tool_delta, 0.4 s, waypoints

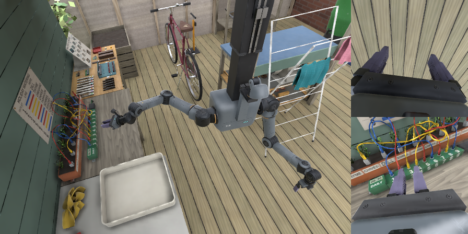R -598 1031 914, -96 28 6, 6 0 100, 22. L 820 1534 611, 0 100 0, 98 0 20, 94. Base. Camera 1976, -6 74 67, 100 9 0

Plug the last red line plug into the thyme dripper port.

done
